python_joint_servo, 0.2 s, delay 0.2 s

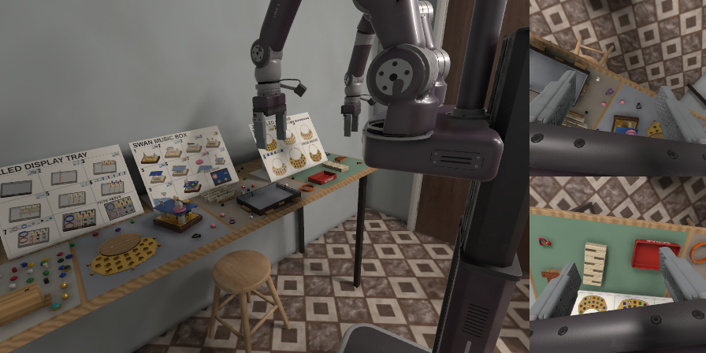R joints 40 27 26 104 0 23 -41, 330 -424 220, 0 0 -100, 0 100 0, 94. L joints -5 16 11 120 0 33 6, 379 155 317, 0 0 -100, 0 100 0, 94. Torso joints 898. Base. Camera -30 778 497, 54 -76 -36, -83 -55 -7
right.servo_j([0.707, 0.479, 0.446, 1.817, 0.000, 0.398, -0.707])
right.gripper.move(0.094)
left.servo_j([-0.096, 0.285, 0.190, 2.099, -0.001, 0.569, 0.097])
left.gripper.move(0.094)
torso.move(0.898)
base.move(0.000, 0.000, 0.000)

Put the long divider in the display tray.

right.servo_j([0.704, 0.479, 0.446, 1.817, -0.002, 0.399, -0.702])
left.servo_j([-0.094, 0.289, 0.189, 2.095, 0.000, 0.571, 0.094])
base.move(0.063, 0.042, -0.080)
